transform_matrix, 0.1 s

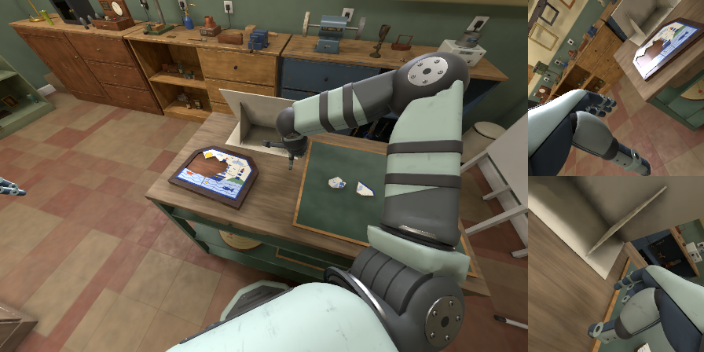R 495 -295 76, -7 1 -100, 69 -73 -6, 41, tips 13 3 105, 13 76 105, 5 37 62, -8 34 55. L 424 377 275, 1 0 -100, -87 50 -1, 81, tips 13 10 103, 18 -89 104, 3 -90 105, -11 -90 102. Base. Head -21 53. Camera 121 -27 565, 56 -22 -80, -37 -93 0
right matrix: 0.725 0.685 -0.068 0.495 0.687 -0.726 0.014 -0.295 -0.039 -0.057 -0.998 0.076; gripper: 0.041; thumb: 0.013 0.003 0.105; index: 0.013 0.076 0.105; middle: 0.005 0.037 0.062; ring: -0.008 0.034 0.055
left matrix: -0.499 -0.867 0.009 0.424 -0.867 0.499 -0.002 0.377 -0.003 -0.008 -1.000 0.275; gripper: 0.081; thumb: 0.013 0.010 0.103; index: 0.018 -0.089 0.104; middle: 0.003 -0.090 0.105; ring: -0.011 -0.090 0.102
base: 0.000 0.000 0.000
head: -0.375 0.919

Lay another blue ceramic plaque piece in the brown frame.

right matrix: 0.839 0.542 -0.053 0.474 0.543 -0.840 0.010 -0.355 -0.039 -0.038 -0.999 0.075; thumb: 0.013 0.002 0.105
left matrix: -0.499 -0.867 0.008 0.424 -0.867 0.499 -0.001 0.377 -0.003 -0.008 -1.000 0.274
head: -0.376 0.919
